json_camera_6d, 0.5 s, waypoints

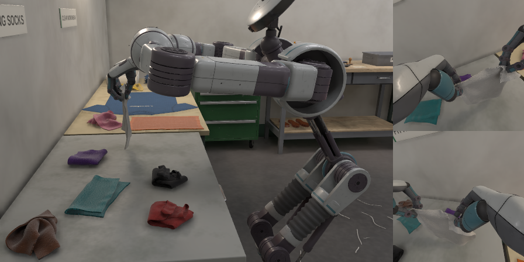R -321 -195 1644, 8 94 -35, -99 4 -12, 2, tips 23 50 152, 30 72 154, 6 71 154. L -293 -143 1480, -2 85 52, 99 -6 13, 0, tips 22 -50 152, 29 -69 154, 6 -68 153. Base. Camera 1394, 1 -95 -30
{"right": {"position": [-0.321, -0.195, 1.644], "rotation": [0.102, -0.352, -0.930, -0.992, 0.037, -0.123], "gripper": 0.002, "thumb": [0.023, 0.050, 0.152], "index": [0.030, 0.072, 0.154], "middle": [0.006, 0.071, 0.154]}, "left": {"position": [-0.293, -0.143, 1.480], "rotation": [-0.146, -0.521, 0.841, 0.989, -0.062, 0.133], "gripper": 0.000, "thumb": [0.022, -0.050, 0.152], "index": [0.029, -0.069, 0.154], "middle": [0.006, -0.068, 0.153]}, "base": [0.000, 0.000, 0.000]}

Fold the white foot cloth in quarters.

{"right": {"position": [-0.318, -0.186, 1.649], "rotation": [0.095, -0.412, -0.906, -0.992, 0.037, -0.120], "gripper": 0.000, "thumb": [0.023, 0.058, 0.149], "index": [0.030, 0.063, 0.151], "middle": [0.006, 0.068, 0.152]}, "left": {"position": [-0.296, -0.156, 1.473], "rotation": [-0.128, -0.395, 0.910, 0.992, -0.035, 0.124], "gripper": 0.000, "thumb": [0.023, -0.059, 0.149], "index": [0.030, -0.063, 0.152], "middle": [0.006, -0.067, 0.152]}, "base": [0.000, 0.000, 0.000]}
